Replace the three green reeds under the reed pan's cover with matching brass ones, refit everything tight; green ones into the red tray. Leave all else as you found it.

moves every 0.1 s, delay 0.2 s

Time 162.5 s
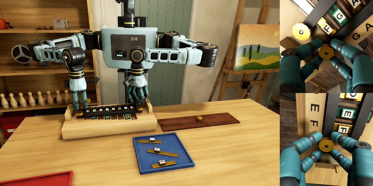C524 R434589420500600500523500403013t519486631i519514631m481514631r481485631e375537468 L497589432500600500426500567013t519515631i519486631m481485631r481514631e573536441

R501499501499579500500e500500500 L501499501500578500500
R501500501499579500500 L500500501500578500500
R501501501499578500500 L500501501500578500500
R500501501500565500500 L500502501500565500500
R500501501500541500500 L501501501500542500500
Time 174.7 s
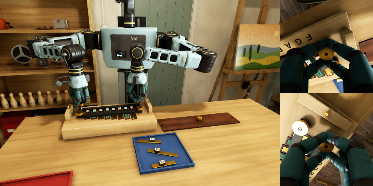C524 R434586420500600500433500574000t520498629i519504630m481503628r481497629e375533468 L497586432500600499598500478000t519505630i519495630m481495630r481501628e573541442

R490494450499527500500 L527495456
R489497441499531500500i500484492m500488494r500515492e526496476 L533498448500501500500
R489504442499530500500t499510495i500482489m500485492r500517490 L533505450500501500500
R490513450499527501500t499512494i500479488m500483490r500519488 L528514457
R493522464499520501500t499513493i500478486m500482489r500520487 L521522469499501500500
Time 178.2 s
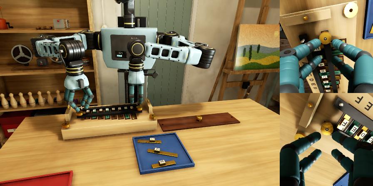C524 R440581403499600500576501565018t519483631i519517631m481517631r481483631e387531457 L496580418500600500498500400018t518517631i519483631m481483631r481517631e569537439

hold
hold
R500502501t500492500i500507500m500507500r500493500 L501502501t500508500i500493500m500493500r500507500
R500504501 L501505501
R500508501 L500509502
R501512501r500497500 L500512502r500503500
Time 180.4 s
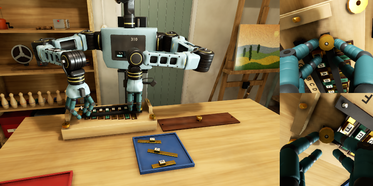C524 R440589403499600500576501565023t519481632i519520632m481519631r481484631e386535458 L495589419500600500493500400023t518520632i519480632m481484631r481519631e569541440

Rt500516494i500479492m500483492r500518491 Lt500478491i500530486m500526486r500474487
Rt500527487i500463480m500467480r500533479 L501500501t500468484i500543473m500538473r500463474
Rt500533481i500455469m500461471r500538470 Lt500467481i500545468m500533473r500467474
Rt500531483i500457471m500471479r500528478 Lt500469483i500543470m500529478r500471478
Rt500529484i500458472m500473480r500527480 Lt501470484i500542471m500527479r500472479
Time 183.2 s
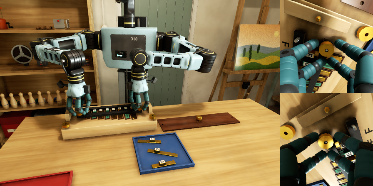C524 R438589407500600500528500596027t518479631i519522631m481510627r481493627e383534460 L499589418500600499548500412027t518522631i519479631m481493627r481510627e572542441

Rr500489503 Lm500492502r500507502
Rt500499500m500506502r500492502 Lt501500500i500499500m500494502r500505502
Rt500504500i500495500m500498501r500500502 L501499501500501500500t501495500i500505500m500502501r500499501
R500499501500503500500m500498501 L501499501500503500500m500502501r500497501
R500499501500517500500t500505500i500495500m500497501 L500499501500517500500t500495500i500505500m500504501
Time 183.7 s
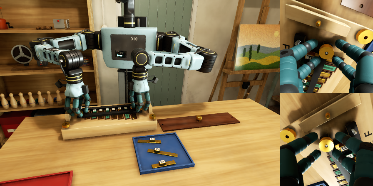C524 R437590407500600500528500596029t518478631i519523631m481519630r481481630e383534461 L500590419500600500548500412029t518523631i519478631m481480630r481520630e573542442

R500499501500539500500t500505500i500495500m500497500r500504500 L500499501500538500500t500495500i500505500m500504500r500496500
R501499501500559500500t500503499i500494498m500495498r500505498 L500499501500558500500t500496499i500506498m500506498r500495498
R500499501500571500500t500512495i500480492m500480492r500520492e501499499 L500499501500570500500t500488495i500519492m500519492r500481492
R501499501500576500500t500505498i500492497m500492497r500508497 L500500501500574500500t500496499i500506498m500506498r500495499
R500499501500577500500t500511496i500484493m500484493r500515493 L500500501500575500500t500492497i500512495m500512495r500488495
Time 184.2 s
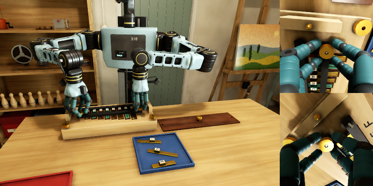C524 R437590407500600500559500581015t518484631i519516631m481515631r481485631e382535461 L500589419500600500516500401014t519515631i519485631m481485631r481515630e573541442

R500499501500578500500t500494503i500509504m500508503r500491504 L501500501499575500500t500506503i500492504m500491504r500508504e500492499
R500500501500578500500t500493504i500513506r500489505 L500500501499576500500t500508503i500491504m500489504r500508504
R500501501500578500500t500495503i500516506m500507503r500489505 L500500501499576500500t499509504i500490504m500487505r500507503
R500501501500577500500i500508503m500504502 L500500501500576500500t500503501i500494502m500493502r500503501
R500499501500577500500i500501500r500499500e501500499 L501499501500576500500i500499500m500499500
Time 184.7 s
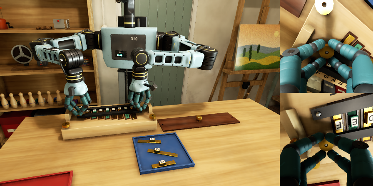C524 R437589407500600500599500486006t518487630i519509629m481511629r481489630e383535461 L500589419500600500422500437008t519513630i519488630m481489630r481512630e573539441

R500499501500577500500t500501499i500498499 L501499501500576500500t500498499i500502499m500502499
R500499501500578500500r500501499 L501499501500575500500r500499500
R501499501500578500500 L500499501500575500500
R501499501500578500500i500499500 L500499501500575500500m500501500
R500500501499577500500e500501500 L500500501500576500500
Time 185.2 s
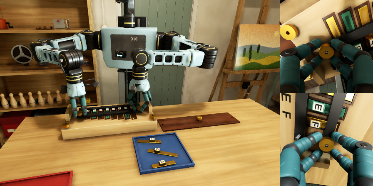C524 R437589407500600500532500405014t518486631i519516631m481515631r481485631e383536461 L500589419500600500408500539014t519515631i519485631m481485631r481515631e573537441

R500500501499577500500 L500500501500576500500
R500500502499577500500 L501500501500576501500
R500499501500577500500 L500500501500575501500
R500501501500578500500 L501501501500575500500
R501501501500565500500 L500501501500562500500e499494499
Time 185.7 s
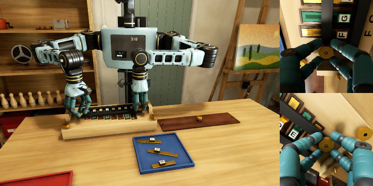C524 R437590407500600500431500428013t518486631i519515631m481515631r481485631e383537461 L500589419500600500490500600013t519515631i519485631m481485631r481514631e573536441

R501501501500541500500 L500501500500540500500
L500500501
hold
hold
hold
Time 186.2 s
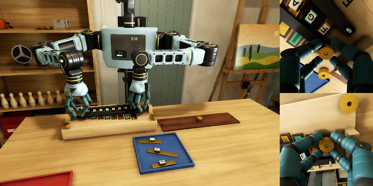C524 R437590407500600500400500499013t518486631i519515631m481515631r481485631e383539461 L500590419500600500562500579013t519515631i519485631m481486631r481514631e573535441

R500499501499498500500t500504501i500495500m500494500r500504501 L501499500500498500500t500495500i500504500m500505500r500494500
R500499501499496500500 L501499500500496500500
R500499501500495500500t500505500i500494500m500494500r500505500 L500499501500495500500t500495500i500504500m500505500r500494500
R500499501500494500500t500506500i500494500m500494500r500506500 L500500501500494500500t500495500i500504500m500505500r500494500
R500500501500494500500t500501500i500494500m500494500r500506500 L500500501500494500500t500501500i500504500m500501500r500495500
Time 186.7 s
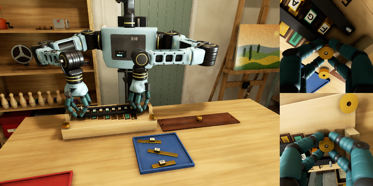C524 R437590407500600500400500497006t518489632i519511631m481511631r481488632e383539461 L500590419500600500561500579006t519510631i519488631m481489631r481510631e574535441

R500500501500490500500t500500499i500499499r500506499 L500500501500490500500t500501500i500505500r500499500
R500500501500472500500t500507496i500490495m500490495r500509495 L500500501500472500500t500495498i500505498m500507497r500493497
R500500501500450500500t500513494i500483491m500483490r500516491e500495499 L500500501500450500500t500488495i500514493m500517492r500484491
R501499501500433500500t500513494i500481490m500482489r500517490 L500499501500433500500t500483492i500521487m500524487r500476486
R500498501500426500500t500512495i500482491m500483490r500517491 L500499501500426500500t500485492i500522487m500524486r500476485
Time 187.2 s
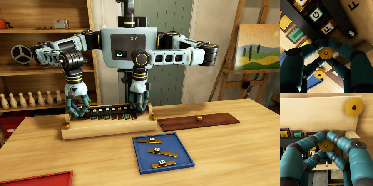C524 R437590407500600500403500477000t519493630i519508631m481506631r481493631e383539461 L500590419500600500543500590000t519507631i519493631m481492631r481506631e573535441

R501498501500423500500t499512494i500480489m500481489r500519489 L500498501500424500500t499490495i500515491m500518490r500483490
R501498502500423500500t499508496i500485491m500486492r500515492 L500498502500423500500t499488494i500517490m500520489r500481488
R501498502500423500500t499509495i500482489m500484490r500517490e501497499 L500498502500422500500t499487493i500518489m500521488r500480487
R501498502500423500500t499511494i500480487m500482488r500519488 L500498501500422500500
R501498502500423500500i500479487m500480488r500521488 L501498501500422500500m500521487r500479487
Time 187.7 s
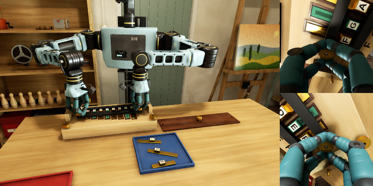C524 R437590407500600500471500404000t519498629i519504630m481502629r481496629e383538461 L500590419500600500444500583000t519503629i519497629m481496630r481502629e573537441

R500498502500422500500e500494499 L501498501500423500500
R500498502500422500500 L501498501500423500500
R500498502500423500500i500478487m500480487 L501498501500423500500
R500498502500423500500 L501498501500423499500
R500498502500423501500t499512494r500521487 L501499501500423499500
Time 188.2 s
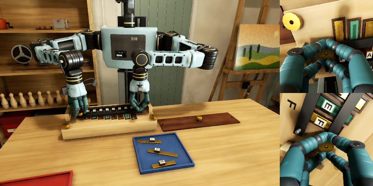C524 R437590407500600500572500431000t519498628i519504630m481502630r481496630e382536461 L500590419499600500401499488000t519503629i519496629m481496630r481502630e573538441

R500499502500423501500e502497498 L501499501500423499500
R501499502500423501500i500477486 L501499501500422500500i500519488
R501499502500423500500m500479487 L501499501500422500500
R500499502500422500500 L501499502500422500500
R500499502500422500500e501497499 L501499502500423500500e499502500
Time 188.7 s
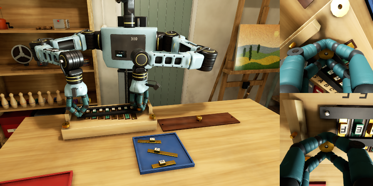C524 R437590407500600500595500532000t519499629i519505630m481502630r481496630e383535461 L500590419500600500465500406000t519503629i519497629m481496630r481502630e573540442

R500499501500422500500 L501498502500423500500
R500499501500423500500 L501499502500423500500
R500499501499423500500 L501499502501423500500
R500499501499423500500e501498499 L501499502501423500500
R500499501499427500500 L500499502501427500500
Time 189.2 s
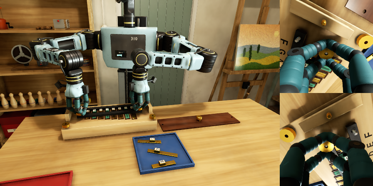C524 R437590407500600501515499599000t519499629i519505630m481502629r481496630e383534461 L500590419500600499567500426000t519503629i519496629m481496630r481502630e573542442

R500499501499447500500 L500499502500447500500
R500499501500470500500 L500499502500470500500
hold
Rt499507497i500483491m500486492r500515492
hold
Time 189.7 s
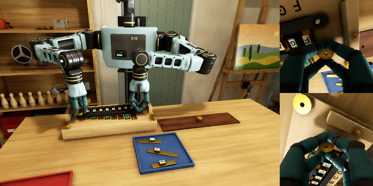C524 R437590407500600500440500580000t519499629i519505631m481502629r481496630e382534461 L500590419500600500600500496000t519503629i519497629m481496630r481502630e572544442

hold
R500498501499503500500t499505497i500486492m500488493r500513493 L500498502500503500500t499489494i500516490m500519489r500482488
R500497501499508500500t499498500i500495497m500498498r500504497 L500497502500509500500t499498498i500506496m500508495r500494495
R500497501500528500500t499490502i500506500m500509501r500493501 L500497502500529500500t499508501i500494501m500494500r500508500
R500497501500551500500t499488502i500511501m500513501r500489501e501499499 L500497502500551500500t499512503i500489503m500489502r500513502
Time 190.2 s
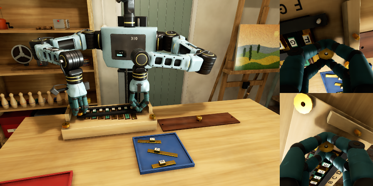C524 R437590407500600500441500580000t519498629i519504630m481502629r481496630e383534461 L500590419500600500600500496000t519503629i519497629m481496630r481502630e572544442

R500497501500568500500t499488502i500512502m500513502r500488502 L501497502500568500500t499512503i500488503m500487503r500513502
R500499501500575500500i500510501m500510501r500490501 L501498501500576500500t500509502i500490502m500489502r500510502
R501500501500577500500t500498500i500504500m500503500r500496500 L501499501500578500500t500503500i500496500m500494501r500504500
R501500501500578500500t500501500i500500499r500501500e501500499 L500500500500578500500t500499500i500500499m500499500r500500499
R501499501500578500500i500498500m500498500r500502500 L500500501500578500500i500502500m500502500r500498500
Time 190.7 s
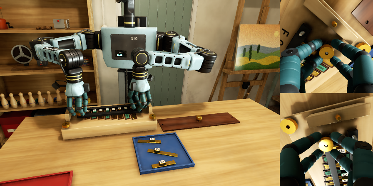C524 R437589407500600500513500599016t518484631i519516631m481516631r481484631e382534461 L500589419500600500569500427016t518517632i519484632m481484631r481516631e573542442

R500499501500578500500 L500500501499578500500i500501500e501493499
R500499501500578500500 L500499501499578500500
R500500501500579500500 L500499501499578500500
R500500501500579500500 L500499501500578500500
R500499501500578500500 L500499501500578500500
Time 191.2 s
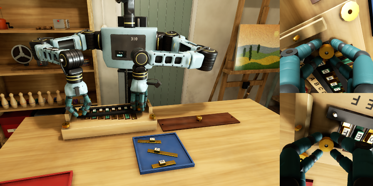C524 R437589407500600500594500533013t518485631i519515631m481515631r481485631e383534461 L500589419500600500466500406014t518515631i519485631m481485631r481515631e573540441

R500499501500578500500e500500500 L500500501500578500500
R501499501500578499500 L501500501500578500500
R501499501499578500500 L501500501500579500500
R500500501500578500500 L501499501500579500500
R500500501500578500500 L500499501500578500500
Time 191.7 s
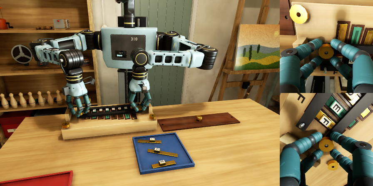C524 R437589407500600500571500430013t518485631i519515631m481515631r481485631e383535461 L500589419500600500401500489014t518515631i519485631m481485631r481514631e573539441

R500500501500578500500e501503500 L500499501500578501500
R500499501499578500500 L500499501500578501500
R500499501499578500500 L501499501500578501500
R500499502499579500500e500501500 L501500501499578500500
R500500502500579500500 L500500501499578500500
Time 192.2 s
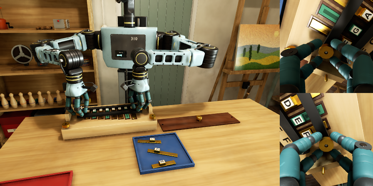C524 R437589407500600500469500405013t518485631i519515631m481515631r481485631e383537461 L500589419500600500446500584014t518515631i519485631m481485631r481514631e573537441

R500500501500578500500 L500501501500578500500
R501501501500574500500 L500501501500574500500
R501501501500554500500 L500501501500554500500
L501500501500530500500
hold
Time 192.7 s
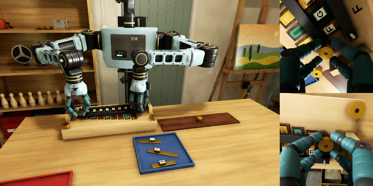C524 R437590407500600500401500483013t518485631i519515631m481515631r481485631e383538461 L500590419500600500549500587014t518515631i519485631m481485631r481514631e573536441

L501500501500503500500
hold
L500500501
R500499501499499500500t500506500i500495500m500495500r500505500 L500499501500499500500t500494500i500505500m500506500r500494500
R500499501499497500500 L500499501500497500500
R500499501500495500500t500506500i500495500m500495500r500505500 L500499501500495500500t500494500i500505500m500506500r500494500
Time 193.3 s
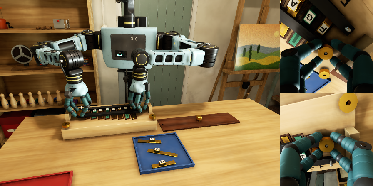C524 R437590407500600500400500500013t518485631i519515631m481515631r481485631e383539461 L500590419500600500563500578014t518515631i519485631m481485631r481514631e573536441

R500500501500494500500t500500499i500495500m500495500r500505500 L500499501500494500500t500494500i500505500m500506500r500494500
R500500501500494500500i500495500m500495500r500505500 L500500501500494500500t500495500i500506500m500504500r500499500
R500500501500494500500i500499500m500494500r500505500 L500500501500494500500t500499499i500506499m500501499r500500499
R500499501500482500500t500508498i500491496m500491496r500508496e500495499 L500500501500482500500t500495497i500507497m500508496r500492496
R501499501500461500500t500514495i500484491m500486492r500515491 L500500501500460500500t500489494i500514492m500518491r500481491e498498499
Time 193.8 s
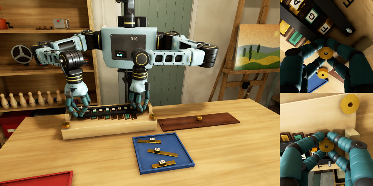C524 R437590407500600500400500494003t518489631i519509632m481509632r481492631e383539461 L500590419500600500558500581001t518507632i519491632m481491632r481509632e573536441

R500499501500441500500i500482490m500484490r500517490 L500499501500440500500t500483491i500521487m500526485r500474485
R500499501500429500500t500510495i500483490m500484490r500517490 L500499501500429500500t500483491i500523486m500525485r500476486
R500498501500424500500t500511494i500481489m500482489r500519489 L501499501500425500500
R501498501500423500500t500512493i500479487m500480488r500521487 L501499501500423500500
R501498501500423500500t500513493i500478486m500479487r500522486e501498499 L501499501500423500500
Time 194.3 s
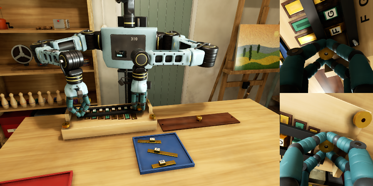C524 R437590407500600500419500442000t519495630i519506630m481505630r481494630e383537461 L500590419500600500505500600000t519505630i519495630m481494631r481504630e573536441

R501498502500423500500i500477486 L501499501500422500500
R501498502500422500500 L501499501500423500500
R500498502500422500500e500494499 L500499501500423500500r500480487
R500498502500423500500 L500498501500423500500
R500498501500423500500r500522487 L500498501500422500500
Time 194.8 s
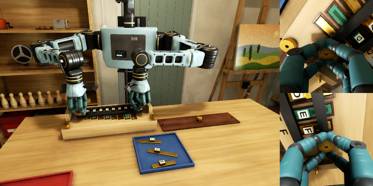C524 R437590407500600500514500401000t519496629i519506630m481505630r481494630e383537461 L500590419499600500414499551000t519505630i519495630m481495630r481502629e573538441

R500499502500423500500 L501499501500422499500
R500499502500423501500 L501499501500423499500
R500499502500423501500e501497499 L501499501500423500500e499501500
R500498502500423501500 L501499501500423500500r500481488
R500498501500422500500 L501499501500422500500
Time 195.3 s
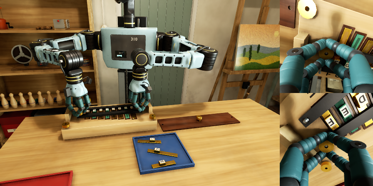C524 R437590407500600500594500467000t519496629i519506630m481505630r481494630e382536461 L500590419500600500415500447000t519505630i519495630m481495630r481501629e573540441

R500498501500422500500 L501499501500422500500
R500498501500423500500e501497499 L501499501500423500500
R500499501500423500500 L501499502500423500500i500522487
R500499501500423500500 L501499502501423500500
R500498501499423500500 L501499502501423500500
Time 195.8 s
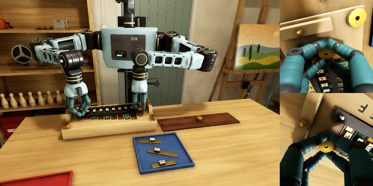C524 R437590407500600500572500569000t519496629i519506630m481505630r481494630e383535461 L500590419500600499508499400000t519505630i519495630m481495630r481501629e573541442

R500498501499423500500e501498499 L501499502500423500500
R500498501499423500500 L501499502500423500500
R500498501499435500500 L500499502500436500500
R500499501499459500500 L500499502500459500500
R500499501500481500500
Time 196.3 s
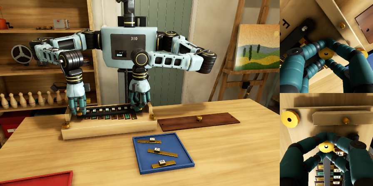C524 R437590407500600500472500596000t519496629i519506630m481505630r481494630e383534461 L500590418500600500592500461000t519505630i519495630m481495630r481501629e573543442

Rt499510495i500481489m500482490r500519489
Rt499509496i500483491m500485491r500517491
Rt500508496i500484492m500486492r500515492 L500499502500500500500
hold
hold
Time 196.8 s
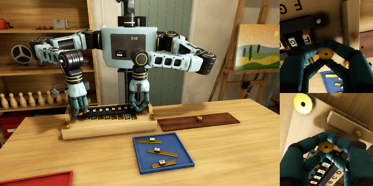C524 R437590407500600500440500580000t519495629i519506630m481505630r481494630e383534461 L500590418500600500600500497000t519505630i519495630m481495630r481501629e572544442

R500498501499502500500 L500498502500502500500t499488494i500516491m500518490r500486492
R500497501499507500500t499504498i500489495m500491495r500510495 L500497502500508500500t500497499i500505498m500505498r500498499
R500497501500528500500t499496501i500500499m500501499r500500499e501498499 L500497502500529500500t500507501i500493501m500493501r500510502
R500497501500550500500t500491502i500507501m500508501r500492501 L500497502500551500500t500509501i500492501m500489501r500514502
R500497502500568500500i500508501m500508501r500492501 L501498502500569500500i500492500m500488500r500514501
R500499502500575500500t500494501i500508501m500507501r500492501e501501499 L501499501500576500500i500495500m500490500r500511501
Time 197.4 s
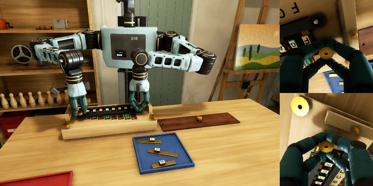C524 R437589407500600500454500589000t519493630i519507630m481507630r481493630e382534461 L500589418500600500598500481001t519508631i519491631m481493631r481506630e572544442

R500500501500578500500r500494500 L500500501500578500500i500498500m500497500r500503501
R501500500500578500500i500502500m500502500r500498500 L500500501500578500500m500501500r500499500
R501499501500578500500e502499498 L500499501500578500500
R501499501500578500500i500499500r500501500 L500499501500578500500m500502500r500498500
R500499501500578500500 L500499501500578500500e501492499
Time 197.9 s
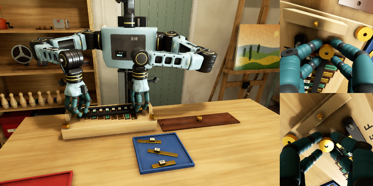C524 R437589407500600500555500584014t519485631i519515631m481515631r481484631e382534461 L500589419500600500531500405013t519514632i519485631m481484631r481516631e573542442

R500500501500578500500 L500499501500578500500
R500500501500578499500 L500500501500578501500
R500500501500578499500 L501500501500578500500
R500499501500579500500 L501500501499578501500
R500499501500579500500e501501499 L500499501499578501500
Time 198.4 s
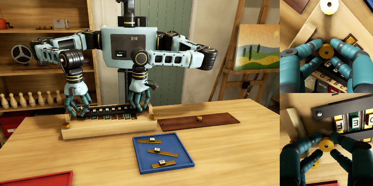C524 R437589407500600500599500489013t519485631i519514631m481515631r481485631e383534461 L500589419500600500429500430013t519514632i519485631m481485631r481515631e573539441

R501499501500578500500 L500499501500579500500
R501499501500578500500 L501499501500579500500
R500499501500578500500 L501499501500578500500
R500500501500578500500 L500499501500578500500
R500500501499578500500e500500500 L500500501499578500500
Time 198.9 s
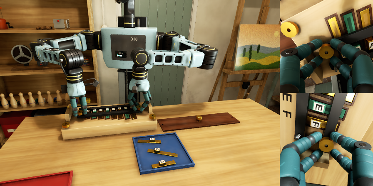C524 R437589407500600500534500406013t519485631i519514631m481515631r481485631e383536461 L500589419500600500406500533013t519514632i519485631m481485631r481515631e573538441

R500500502499578500500 L500500501499578500500e499493499
R500499501499578500500 L500500501500578500500
R500499501500578500500 L501499501500578500500
R500500501500578500500 L501500501500578500500
R500501501500574500500 L501501501500574500500
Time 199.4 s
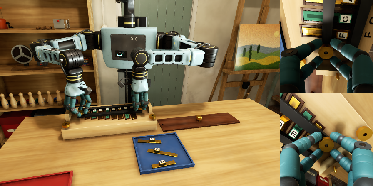C524 R437589407500600500431500427013t519485631i519514631m481515631r481485631e383536461 L500589419500600500487500599013t519514632i519485631m481485631r481515631e573536441

R501501501499554500500 L500501501500554500500
R501501501499530500500 L500501501500530500500
Rm500499500
R500499501500503500500
hold
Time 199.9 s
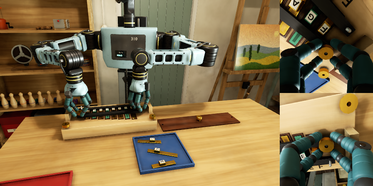C524 R437590407500600500400500499013t519485631i519514631m481515631r481485631e383538461 L500590419500600500562500579013t519514632i519485631m481485631r481515631e573535441

hold
R500500501500498500500t500506500i500494500m500495500r500505500 L500499501500498500500t499494500i500505500m500505500r500495500
R501500501500496500500 L500499501500496500500
R501500501500494500500t500506500i500494500m500495500r500505500 L500499501500495500500t500494500i500505500r500495500
R501499501500494500500t500501500i500494500m500495500r500505500 L501499501500494500500t500494500i500505500m500505500r500495500
R500499501500494500500i500499499m500500499r500505500 L501500501500494500500i500505500m500505500r500497500
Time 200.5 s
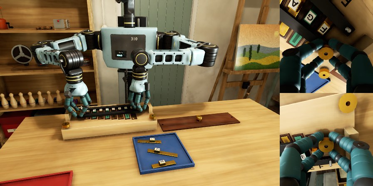C524 R437590407500600500400500498005t519489631i519511631m481511631r481488631e383538461 L500590419500600500561500579006t518510632i519488631m481488631r481512631e573535441

R500499501500490500500t500502499i500498499m500499500r500501500 L501500501500490500500t500499499i500506500m500499500r500500499
R500499501500471500500t500508497i500489495m500490496r500509496 L500500500500472500500t500495497i500506497m500506497r500493497
R500499501500450500500t500514493i500479489m500481490r500518490e500495499 L500500501500450500500t500488494i500515492m500516492r500483492
R501499501500433500500t500517491i500474484m500476486r500525485 L501500501500433500500t500483491i500522486m500525487r500476487
R501499502500426500500i500477486r500521487 L501499501500426500500t500483491i500523486m500523487r500477486
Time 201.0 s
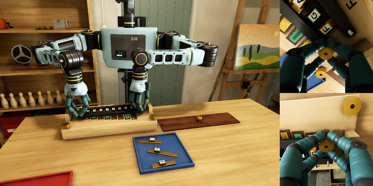C524 R437590407500600500401500483000t519492631i519508631m481508631r481491631e383538461 L500590419500600500549500587000t519507631i519493632m481490631r481509631e573536441

R501498502500424500500m500481489 L500498501500424500500
R501498502500423500500e501497499 L500498501500423500500r500481488
R501498502500423500500 L500498501499422500500
R500498501500423500500 L500498501499422500500
R500499501500423500500m500481488 L501498501500423500500
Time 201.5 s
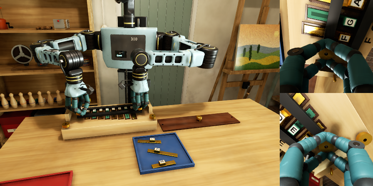C524 R437590407500600500461500408000t520497629i519503629m481503629r481497628e383537461 L500590419500600500453500588000t520502629i519496630m481497629r481503629e573537441

R501499501500423500500t499512494e501497499 L501498501500423500500
R501499502500422500500 L501498501500423500500
R500498502500422500500 L501498501500423500500
R500498502500423500500 L501498501500423500500
R500499502500423501500e501496499 L501498501500422500500e499501499
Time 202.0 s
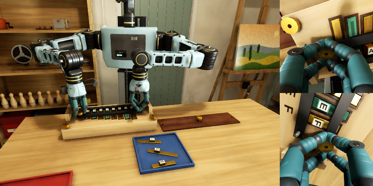C524 R437590407500600500564500423000t520497629i519503629m481503629r481497628e383536461 L500590419500600500400500499000t520502629i519496630m481497629r481503629e573539441

R500499502500423501500r500518489 L501498501500422500500
R500499502500423501500 L501499501500422500500
R500499502500423500500 L501498501500423500500
R500499502500423500500e501497499 L501498501500423500500
R500499502500422500500 L501498502501423500500
